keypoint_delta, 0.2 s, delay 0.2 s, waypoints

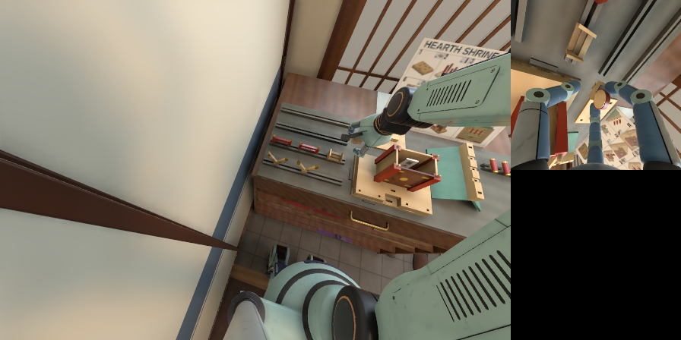R 353 527 354, 11 94 32, 28 -34 90, 39, tips 0 -35 147, 22 11 148, -21 10 148. Base. Camera 641, 0 91 42, 100 0 0

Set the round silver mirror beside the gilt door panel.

R544444425505494521496500494t500499500i494499498m506499497 B500501500
